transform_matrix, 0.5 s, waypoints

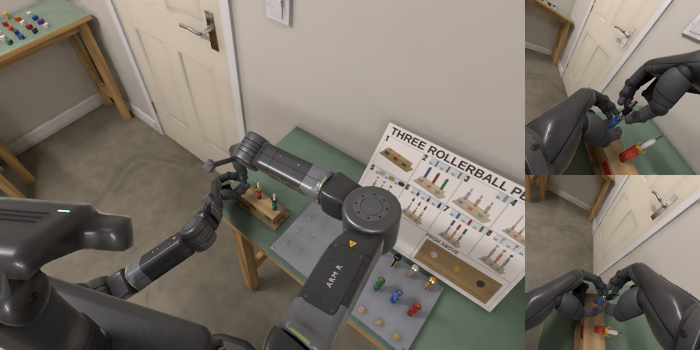R 564 5 101, 0 -1 -100, 81 59 -1, 22, tips 15 28 125, 23 66 126, 6 65 126, -10 40 66, -21 39 59. L 562 7 56, 73 -61 -31, -64 -77 1, 22, tips 15 -28 124, 23 -65 125, 6 -65 125, -10 -41 65, -22 -40 58. Base. Camera 17 -259 868, 57 21 -79, 29 -96 -5
right matrix: -0.591 0.807 0.000 0.564 0.807 0.591 -0.014 0.005 -0.011 -0.009 -1.000 0.101; gripper: 0.022; thumb: 0.015 0.028 0.125; index: 0.023 0.066 0.126; middle: 0.006 0.065 0.126; ring: -0.010 0.040 0.066; little: -0.021 0.039 0.059
left matrix: 0.238 -0.641 0.730 0.562 -0.192 -0.768 -0.611 0.007 0.952 0.005 -0.306 0.056; gripper: 0.022; thumb: 0.015 -0.028 0.124; index: 0.023 -0.065 0.125; middle: 0.006 -0.065 0.125; ring: -0.010 -0.041 0.065; little: -0.022 -0.040 0.058
base: 0.000 0.000 0.000

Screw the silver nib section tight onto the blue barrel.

right matrix: -0.989 0.147 -0.002 0.565 0.147 0.989 -0.007 0.005 0.001 -0.007 -1.000 0.102; gripper: 0.023; ring: -0.010 0.040 0.065
left matrix: 0.237 -0.641 0.730 0.562 -0.190 -0.768 -0.612 0.007 0.953 0.006 -0.304 0.057; ring: -0.010 -0.040 0.066; little: -0.021 -0.039 0.060
